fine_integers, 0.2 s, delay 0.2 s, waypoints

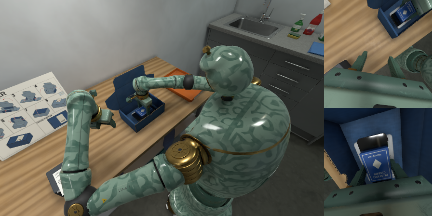R 534 54 844, 0 1 -100, 100 -2 0, 65. L 470 317 1014, 18 -25 -95, -78 -63 2, 60. Base. Camera 30 428 1551, 46 -49 -74, -72 -69 1
53418,5376,84449,-22364,-22013,-157,6519,47017,31661,101364,26770,-12697,4036,5992,0,0,0

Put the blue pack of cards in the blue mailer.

53399,5370,84499,-22411,-22047,-20,7819,47027,31661,101426,26797,-12688,3978,5992,-2,-10,-7
